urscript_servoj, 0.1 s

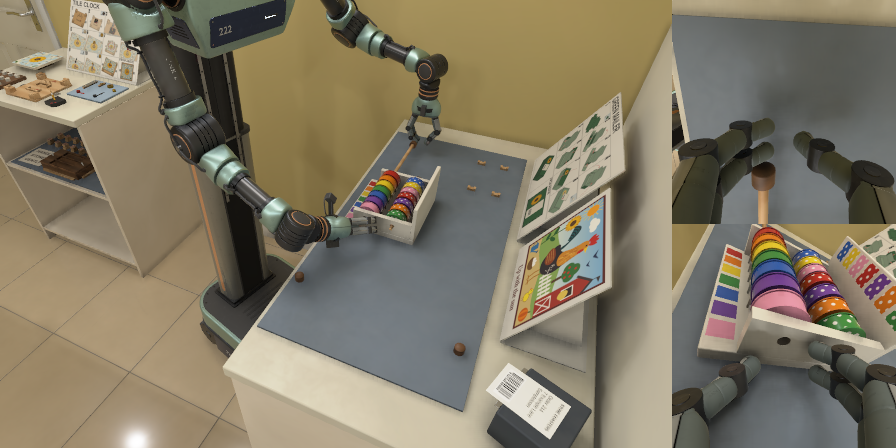R joints 10 -3 63 63 -74 -45, 483 -4 40, 13 88 -45, 86 13 49, 41, tips 0 -29 146, 12 29 147, -12 29 147. L joints -10 42 97 42 -85 -160, 374 446 53, 0 0 -100, 96 27 0, 16, tips 0 17 145, 12 -16 146, -12 -16 146. Torso joints 907. Base. Camera 985 -690 782, -49 57 -66, 76 65 0
servoj([0.1830, -0.0555, 1.0918, 1.0984, -1.2878, -0.7830]) # right
rq_move(172) # right
set_thumb([0.000, -0.029, 0.146]) # right
set_index([0.012, 0.029, 0.147]) # right
set_middle([-0.012, 0.029, 0.147]) # right
servoj([-0.1727, 0.7328, 1.6896, 0.7250, -1.4853, -2.7913]) # left
rq_move(223) # left
set_thumb([0.000, 0.017, 0.145]) # left
set_index([0.012, -0.016, 0.146]) # left
set_middle([-0.012, -0.016, 0.146]) # left
set_torso([0.907])
set_base([0.000, 0.000, 0.0000])

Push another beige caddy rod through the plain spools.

servoj([0.1822, -0.0606, 1.0908, 1.0971, -1.2850, -0.7830]) # right
rq_move(169) # right
set_thumb([0.000, -0.030, 0.146]) # right
set_index([0.012, 0.028, 0.148]) # right
servoj([-0.1748, 0.7357, 1.6938, 0.7273, -1.4857, -2.7881]) # left
rq_move(224) # left
set_base([0.000, 0.000, -0.0003])
